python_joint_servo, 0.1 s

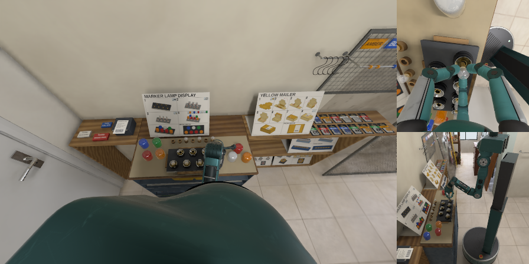R joints -17 -1 125 -8 -84 -170, 403 82 95, 0 0 -100, -100 -8 0, 18, tips 0 -16 151, 15 9 152, -16 9 152. Torso joints 797. Base. Head 25 55. Camera 95 31 801, 51 25 -82, 43 -90 0
arm.servo_j([-0.294, -0.024, 2.182, -0.140, -1.472, -2.964])
arm.gripper.move(0.018)
arm.move_thumb(0.000, -0.016, 0.151)
arm.move_index(0.015, 0.009, 0.152)
arm.move_middle(-0.016, 0.009, 0.152)
torso.move(0.797)
base.move(0.000, 0.000, 0.000)
head.move(0.445, 0.965)

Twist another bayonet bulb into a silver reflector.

arm.servo_j([-0.298, -0.032, 2.181, -0.143, -1.464, -2.959])
arm.gripper.move(0.003)
arm.move_thumb(0.000, 0.003, 0.141)
arm.move_index(-0.009, -0.005, 0.136)
arm.move_middle(0.008, -0.005, 0.136)
head.move(0.443, 0.965)
